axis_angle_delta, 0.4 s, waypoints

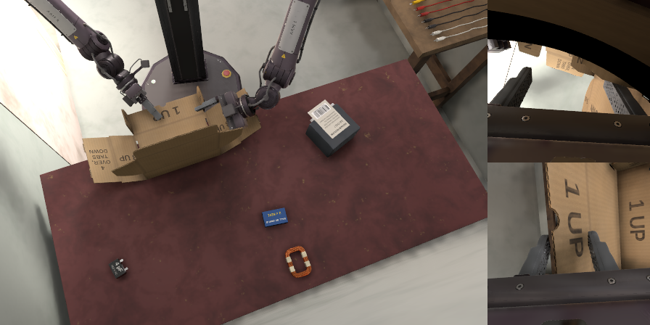R 410 -105 817, 65 57 -51, 54 12 83, 48. L 511 47 914, 11 -91 -39, 95 21 -24, 91. Base. Camera 1031 51 1975, -34 8 -94, 15 99 3

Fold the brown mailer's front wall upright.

right position: -0.5 -0.3 1.5; rotation: -0.16 0.98 0.07 3.5; gripper: 0.9
left position: -0.2 0.1 -0.6; rotation: 0.15 0.99 0.02 1.3; gripper: 9.2
base: 0.0 0.0 0.0
